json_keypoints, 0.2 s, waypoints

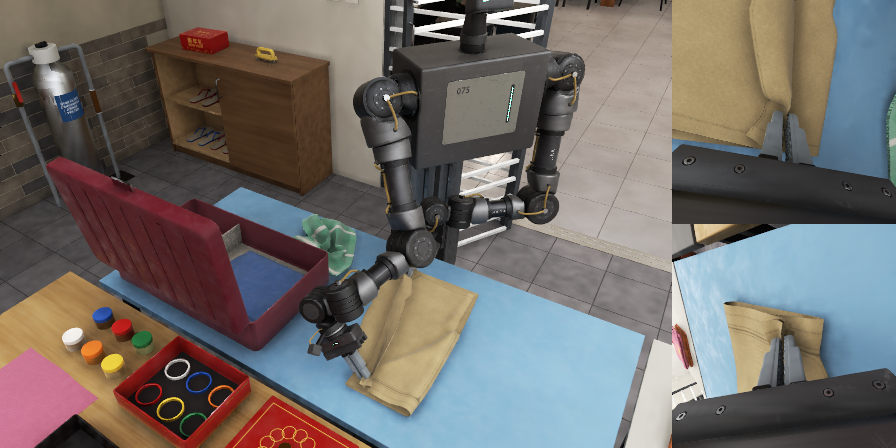R 418 -427 26, 57 36 -74, -41 -66 -63, 4. L 100 -164 26, 11 -40 -91, -75 -63 18, 6. Base. Camera 1232 -728 1104, -78 23 -58, 31 95 -3
{"right": {"points": [350.1, -470.2, 115.5, 423.0, -419.2, 34.0, 413.2, -435.0, 18.9]}, "left": {"points": [87.0, -116.8, 135.3, 90.4, -172.6, 28.3, 109.9, -156.2, 23.5]}, "base": [0.0, 0.0, 0.000]}

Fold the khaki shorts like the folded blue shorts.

{"right": {"points": [352.7, -468.8, 120.5, 426.5, -415.5, 39.9, 409.0, -441.1, 16.4]}, "left": {"points": [85.1, -115.5, 134.7, 84.2, -174.8, 29.1, 109.1, -154.2, 22.5]}}
